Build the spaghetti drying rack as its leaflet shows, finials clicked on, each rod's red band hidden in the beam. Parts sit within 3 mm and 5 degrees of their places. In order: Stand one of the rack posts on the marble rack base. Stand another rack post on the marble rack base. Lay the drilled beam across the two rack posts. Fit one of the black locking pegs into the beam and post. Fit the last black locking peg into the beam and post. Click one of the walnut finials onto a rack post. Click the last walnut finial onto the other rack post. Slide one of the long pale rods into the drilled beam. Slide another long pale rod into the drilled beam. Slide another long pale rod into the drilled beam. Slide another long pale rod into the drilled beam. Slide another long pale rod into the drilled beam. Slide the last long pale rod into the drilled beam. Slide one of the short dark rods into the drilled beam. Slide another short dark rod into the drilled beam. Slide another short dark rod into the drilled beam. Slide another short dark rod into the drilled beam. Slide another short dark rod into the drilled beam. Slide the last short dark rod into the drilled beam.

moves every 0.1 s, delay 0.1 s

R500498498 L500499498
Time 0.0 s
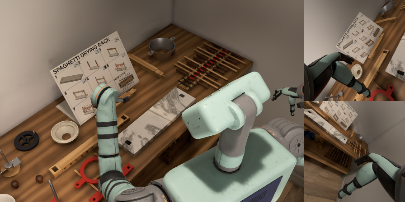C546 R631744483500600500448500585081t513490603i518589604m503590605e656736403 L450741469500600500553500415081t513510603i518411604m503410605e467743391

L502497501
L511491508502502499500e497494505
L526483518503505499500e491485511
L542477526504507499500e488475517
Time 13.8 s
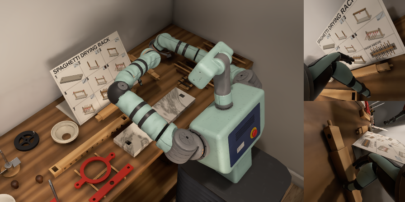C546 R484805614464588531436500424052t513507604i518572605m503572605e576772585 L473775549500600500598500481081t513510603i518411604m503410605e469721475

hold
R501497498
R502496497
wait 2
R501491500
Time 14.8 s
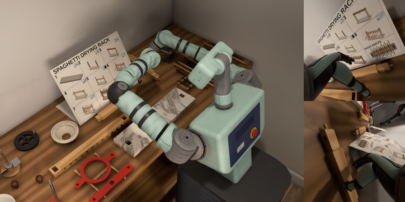C546 R485798615464588531436500424052t513507605i518572605m503572605e577769587 L473775549500600500598500481081t513510603i518411604m503410605e469721475

R502489502
R502496503
R502500502
R501501500
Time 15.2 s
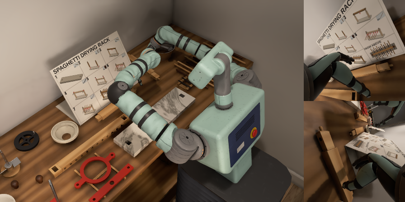C546 R485795616464588530436500424052t513507605i518572605m503572605e577768587 L473775549500600500598500481081t513510603i518411604m503410605e469721475

hold
hold
hold
R500504497499505500500
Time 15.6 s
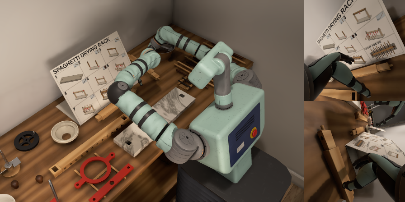C546 R485796617464588530436500424052t513507605i518572605m503572605e576768587 L473775549500600500598500481081t513510603i518411604m503410605e469721475

R499511497499510500500
R500515497500508500500
R500516498501504500500
R500515498500502500500
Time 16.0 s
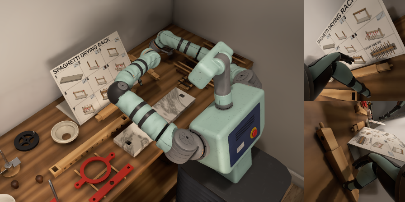C546 R485803616468588534428500431052t513507605i518572605m503572605e579772586 L473775549500600500598500481081t513510603i518411604m503410605e469721475

R500512498500501500500
R501506499
hold
R501498498
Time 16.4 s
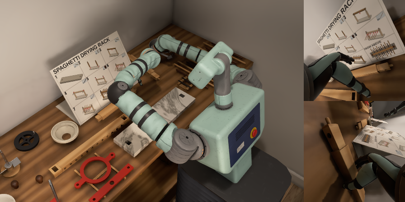C546 R485806616468589534427500432052t513507605i518572605m503572605e579774586 L473775549500600500598500481081t513510603i518411604m503410605e469721475

hold
Rt500504500i500494500m500494500
Rt502517500i501493501m499494502
Rt501516500i502489499m500489498
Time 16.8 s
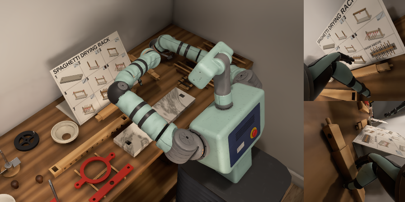C546 R485807616468588534427500432042t513512605i518567606m503568606e579774586 L473775549500600500598500481081t513510603i518411604m503410605e469721475

Rt502519497i501489498m500489497
Rt502519496i500489498m500489497
Rt501518497i500489498m500490497
Rm500490497
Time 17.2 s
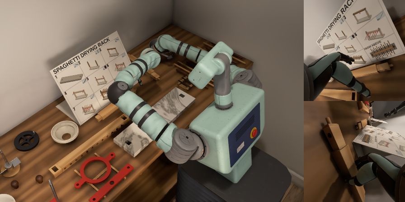C546 R485806616468588534427500432031t514519606i520562605m503562605e579774586 L473775549500600500598500481081t513510603i518411604m503410605e469721475

Rt500518496
Rt500519496
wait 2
R500487499e497491502 L497502493497502501500t500495501i500505501m500506500
R501477498 L494505486492505503500t500489501i500511501m500511500
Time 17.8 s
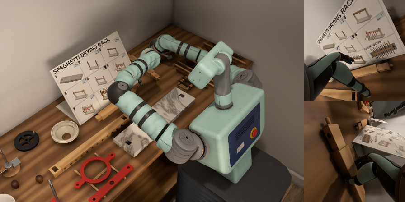C546 R485805616468588534427500432031t514519606i520562605m503562605e579772586 L472776548499600498598500479081t513509604i518413605m503412605e468722474

R505475495 L492505479486509507500t500489501i500513501m500512500
R509475490500501500500 L492506475482513509500t500488500i500511500m500512500
R516469482497506499500 L492510476480514510500t500491501i500505501m500503500
R523462473493512498500 L490516480478514511500t500499500i500500499m500501500
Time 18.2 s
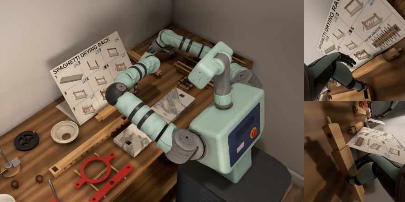C546 R489794612470589534424500435031t514518606i520562605m503562605e585768589 L468780538485595474592505462056t513495605i518427606m504426605e467721473

R527457467490518498500 L488522492478515511500t500500499i500498500m500501500
R529456466488522497500 L487525503479515510500t501484498i500509499m500507499
R531459468487522497500 L489523509481513510500t499500500i500502500m500502500
R533463471488521497500 L492520511483511509500t500494500i500504500m500503500
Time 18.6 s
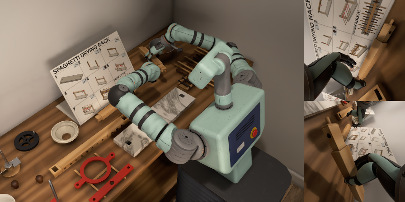C546 R502776599483595527408494461031t514518606i520562605m503562605e600757594 L462790537463579451581502442044t513487604i518431605m504429605e469730479

R536471478489519497500 L496517509489508506500t499506500i500497500m500499500
R539480486490517497500 L498514505495505503500t500504500
R547487494489518497500 L499507502m500499500
R555491500488520497500
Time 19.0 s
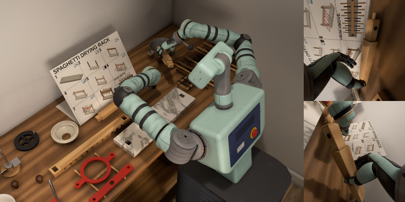C546 R520768593493599515401494489031t514518606i520562605m503562605e617746593 L460796540455571446576499435051t513492605i518428605m504428605e472736484

R560491502488522496500
R561489502488521496500
R555485498492514497500 L500499498
R546482493496506498500 L500499498500500500500
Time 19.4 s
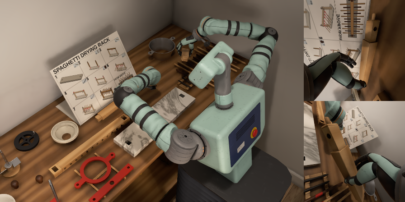C546 R546764593499600501402499517031t514518606i520562605m503562605e642725579 L460796540455571446576500435052t513493605i518428605m504428605e472737483

R532484492499502499500
R521488494
R511493497
hold
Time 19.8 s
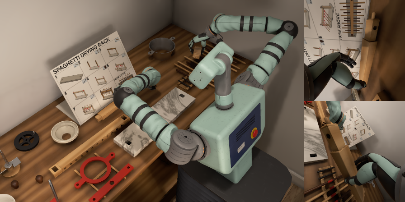C546 R556759591500600500402500519031t514518606i520562605m503562605e649711566 L460796540455571446576499435052t513493605i518428605m504428605e472737484

hold
hold
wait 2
L500498498
L500497497
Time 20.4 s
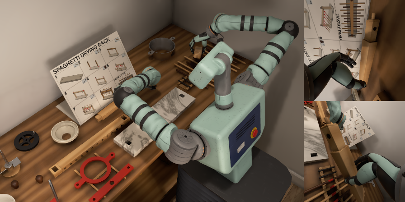C546 R556759591500600500402500519031t514518606i520562605m503562605e649711566 L460796540455571446576500435052t513493605i518428605m504428605e472737484

hold
hold
L496497502
L492496507
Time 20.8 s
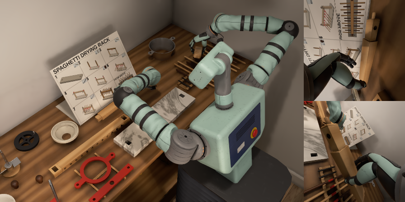C546 R556759591500600500402500519031t514518606i520562605m503562605e649711566 L460796540455571446576499435052t513493605i518428605m504428605e472737483

L491495508
L492495506
L495499503
L498504500501500501500
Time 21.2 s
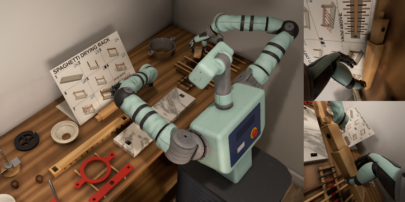C546 R556759591500600500402500519031t514518606i520562605m503562605e649711566 L456794544455571446576499436052t513493605i518428605m504428605e472738484

L500503499
hold
hold
hold
L500506499
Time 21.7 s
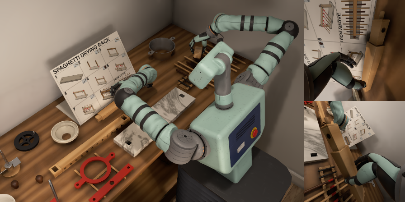C546 R556759591500600500402500519031t514518606i520562605m503562605e649711566 L456796544454571446576500436052t513493605i518428605m504428605e473739485

L500514499
L500517499
L500516499
L500514498
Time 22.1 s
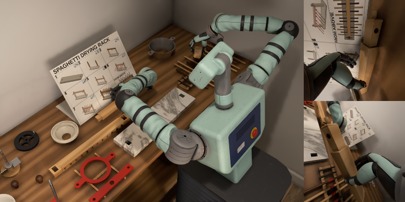C546 R556759591500600500402500519031t514518606i520562605m503562605e649711566 L456802544454571446577500436052t513493605i518428605m504428605e473744486

L501510498
L501505498
hold
hold
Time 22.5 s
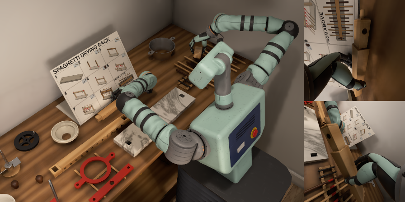C546 R556759591500600500402500519031t514518606i520562605m503562605e649711566 L456807544454571446576500436052t513493605i518428605m504428605e474746486

hold
Lt502488500i500509500m500507501
Lt501487501i502505501m499505502
Lt502481498i502511499m500511498
Lt502481497i502511498m500511497
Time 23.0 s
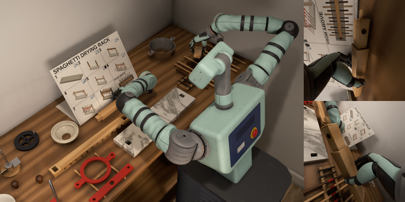C546 R556759591500600500402500519031t514518606i520562605m503562605e649711566 L456807544454571446576500436037t514483605i519433606m503433606e474746486

Lt502482496i501511498m500511497
Lt501482497i501511498m500511497
Lt499482497i500511498
Lt498482496
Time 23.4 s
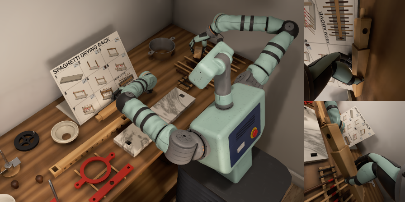C546 R556759591500600500402500519031t514518606i520562605m503562605e649711566 L456806544454571446576500436031t515480606i522437605m503437605e474746486

Lt497481496
hold
Lt500480496
hold
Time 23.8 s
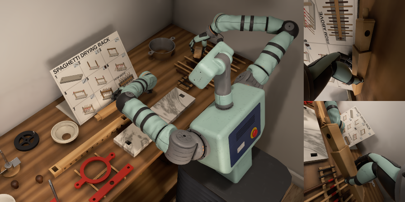C546 R556759591500600500402500519031t514518606i520562605m503562605e649711566 L456807544454571446577500436031t512481606i522438605m503437605e474746486

R499498498500501501500 L500496499
R491498494498502502500 L500487499
R481498490495503504500 L500478497500501499500
R468499484491506508500 L500477490501502498500
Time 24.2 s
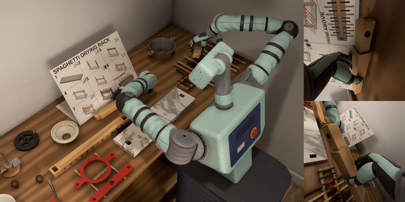C546 R553759590498600497402499521031t514518606i520562605m503562605e647713569 L456803544454571446576500435031t512481606i522438605m503437605e473743485

R458499479489508511500 L498477481503503496500
R452500477488509512500e468561546 L495475466505506492500
R449500476487510513500e458555539 L493472452507508488500
R447499473487510513500e454544530 L492469443509509486500e463484426
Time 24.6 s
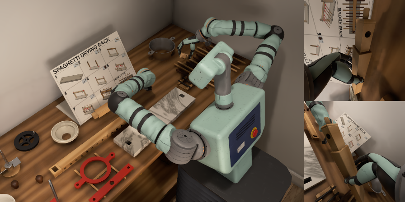C546 R534760581482597481407489534031t514518606i520562605m503562605e634735586 L454794534457578454571498429031t512481606i522438605m503437605e460733467

R448498473488509513500 L492468440509510486500
R448499474488509513500 L492469440508510486500
R450500475487509513500 L492469441508510486500
R456501478489508512500 L492469441508510485500
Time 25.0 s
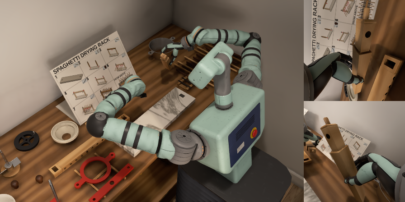C546 R510760570461586467415481550031t514518606i520561605m503562605e613749594 L452781509469591473558495419031t512481606i522438605m503437605e452729428

R463500481491507510500 L491469441508510485500
R474499486493506507500 L491468441508510486500
R484500491496504505500 L492469442509510486500
R493499495 L493471448508509487500
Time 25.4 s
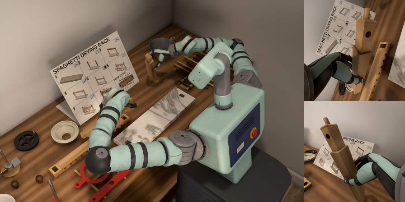C546 R495761563448576461423479560031t514518606i520561605m503562605e601757594 L449769485485598489543496410031t512481606i522438605m503437605e466724390

L493475456507508489500
L495482469505506492500
L497487480503504495500
L499492490
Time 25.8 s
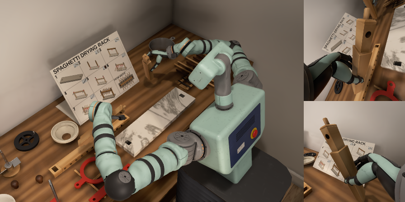C546 R494761562447575461424478561031t514518606i520561605m503562605e600758594 L447760468499600499533500405031t512481606i522438605m503437605e479721376

hold
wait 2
L501498499
hold
R502498501
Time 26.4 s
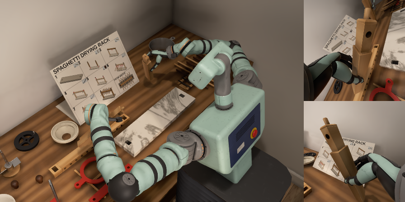C546 R494761562447575461424478561031t514518606i520561605m503562605e600758594 L446760467500600500532500405031t512481606i522438605m503437605e480721376

hold
hold
hold
L501498500501500500500 B497499500
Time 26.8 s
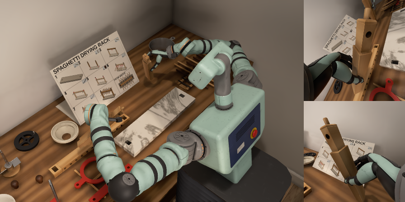C546 R494761562447575461424478561031t514518606i520561605m503562605e600758594 L446760467500600500532500405031t512481606i522438605m503437605e480721376

B487496501
L503497499500500500500 B473491502
R507495497500500501500 B461487502
B452484503
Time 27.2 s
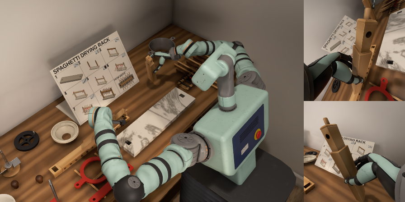C546 R503761558447575460424478561031t514518606i520561605m503562605e610757589 L456760462501600500532500405031t512481606i522438605m503437605e491721371

B446482503
B444482503
B447483503
B455485503
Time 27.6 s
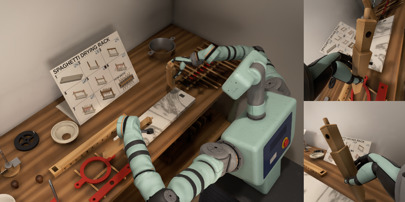C546 R524760548447575460423478560031t514518606i520561605m503562605e626758582 L477759452500600500533500406031t512481606i522438605m503437605e508721363

B465489502
B477493501
hold
hold
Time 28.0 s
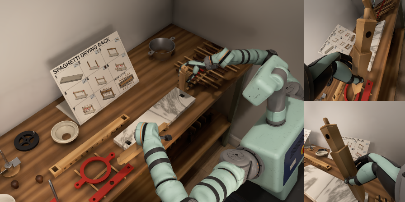C546 R537760542447575460423478560031t514518606i520561605m503562605e641758576 L491759446500600500534500406031t512481606i522438605m503437605e524721356

hold
hold
L505495497
hold
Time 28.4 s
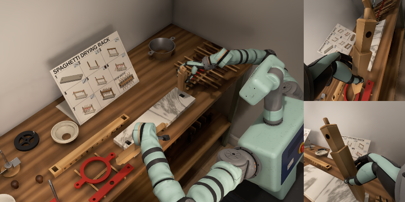C546 R535761542447575460423478560031t514518606i520561605m503562605e641758576 L489760446500600500534500406031t512481606i522438605m503437605e524721356

hold
hold
hold
hold
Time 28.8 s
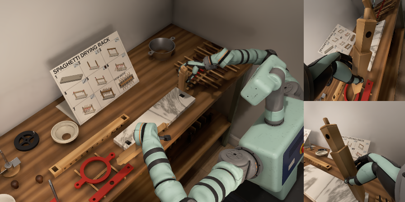C546 R535761542447575460423478560031t514518606i520561605m503562605e641758576 L489760446500600500534500406031t512481606i522438605m503437605e524721356

R501505500499498499500
R501512502499497498500
R500513503499497498500
R500510502499498498500
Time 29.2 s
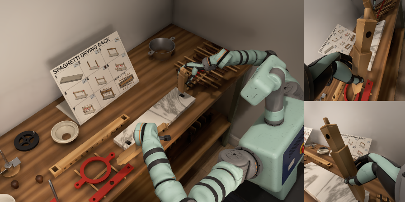C546 R535765543451576457420481557031t514518606i520561605m503562605e641760576 L489760446500600500534500406031t512481606i522438605m503437605e524721356

R500505500
hold
hold
R502498500
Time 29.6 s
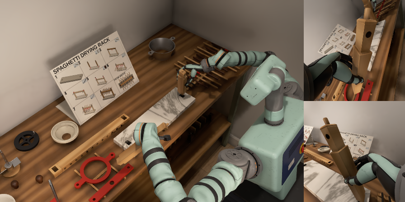C546 R535767543452576456420482557031t514518606i520561605m503562605e641760575 L489760446500600500534500406031t512481606i522438605m503437605e524721356

hold
R502500500499499500500
R502502500
R502505500
R502506499
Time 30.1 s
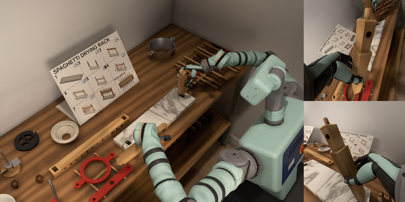C546 R535769543452576455419482556031t514518606i520561605m503562605e642762575 L489760446500600500534500406031t512481606i522438605m503437605e524721356

R504503497
R505500497500500499500
R499498502496501495500
R490497509492502491500
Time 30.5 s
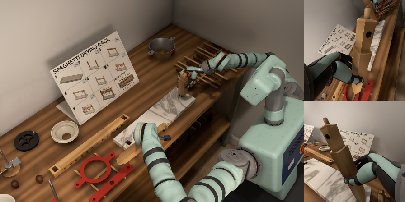C546 R536770543454576455419484557031t513518606i520561605m503562605e642761575 L489760446500600500534500406031t512481606i522438605m503437605e524721356

R486497512491503489500
R487497512491503490500
R490498505495502494500
R495497500498501499500
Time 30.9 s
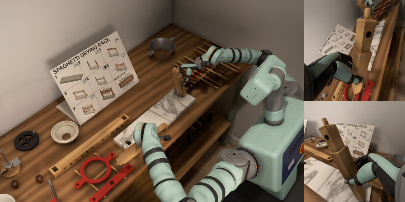C546 R530770547463576446420504560031t513518606i520561605m503562605e634757575 L489760446500600500534500406031t512481606i522438605m503437605e524721356

R505496505494500505500
R513496513489500510500
R516497518487500511500
R516499517488500511500
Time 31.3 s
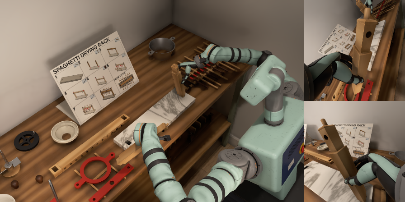C546 R532769550457566438420504560031t513518606i520561605m503562605e642762575 L489760446500600500534500406031t512481606i522438605m503437605e524721356

R514500515490501510500
R512502512491500508500
R509504509493500506500
R507505506496500504500
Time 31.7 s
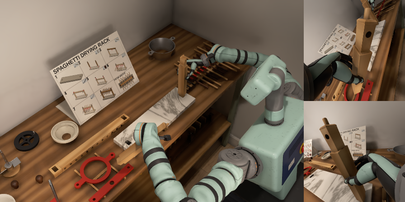C546 R537770556449549429420503559031t513518606i520561605m503561605e650768574 L489760446500600500534500406031t512481606i522438605m503437605e524721356

R504507503498500502500
R502509500
R501506499
hold
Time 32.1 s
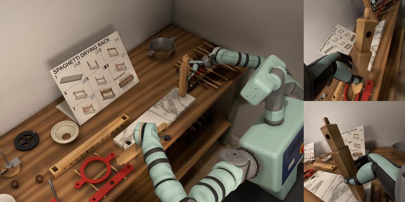C546 R538773558448546428420502560031t514518606i520561605m503561605e652771573 L489760446500600500534500406031t512481606i522438605m503437605e524721356

hold
Rt500515497i499493499m500493498 L500499511503497499500
Rt500505500i500498500m500498500 L498500524506493497500
Rt500499500i500501500m500501500 L496499537510489495500
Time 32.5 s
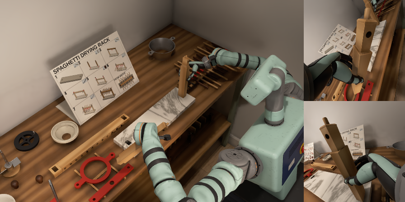C546 R538773558448546428420502560031t514518606i520562605m503562605e652771573 L489760450502600503537502407031t512481606i522438605m503437605e521722359

Rt500499500i500501500m500501500 L496496547512487493500
Rt500499500i500502500m500502500 L496492550514486493500
R502498501t500498500i500502500m500502500 L496489549514485494500
R507493506t500494499i500505500m500505500 L497491540512488495500
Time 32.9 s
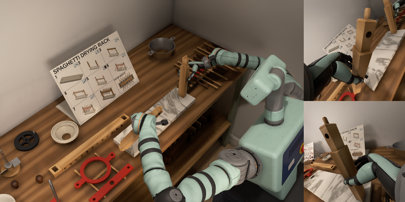C546 R538774558448546428420503560036t514515607i520564605m503564605e652771573 L486758470509597522555513417031t512481606i522438605m503437605e509725370

R512489513t499489498i499510500m500511500 L499496530509491496500
R516487516501499500500t499490498i498511500m501511500 L499506520508492497500
R520486515504498499500t499494499i498506500m501507500 L499516513508492497500
R527487511510496496500t499499499i499501499m501501500 L501519506507493497500
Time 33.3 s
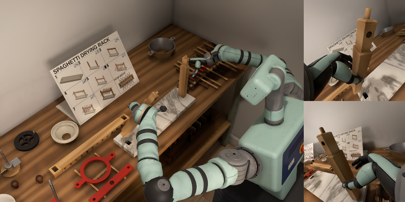C546 R543770564449547428419502559056t513506605i519574606m503575605e657767573 L485760483511593536567520428031t511481606i522438605m503437605e505727376

R533489505516493493500i499498500m500498500 L501515501505495498500
R537490503520491491500t500501500m500497500 L501508499
R540490503522490490500
R541489503523490490500
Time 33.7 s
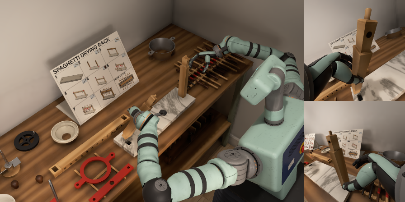C546 R558766567462569439413497550055t513506604i518573605m503573605e668755573 L485766484511590542571522433031t511481606i522438605m503437605e505729376

R541490502522490490500
R542490502522490490500
R542490503522491490500
R542491502522491490500e525466482
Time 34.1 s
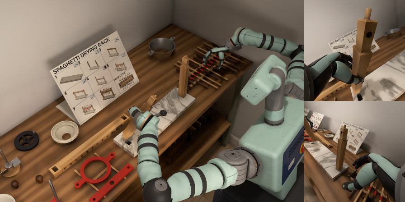C546 R576763570480590462407494536054t513506605i518573606m503573605e680740568 L485766484511590542571522433031t511481606i522438605m503437605e505729376

R540492500522490490500e522482484
R536493500520491491500e514505492
R531494501516492492500
R523495501511494494500
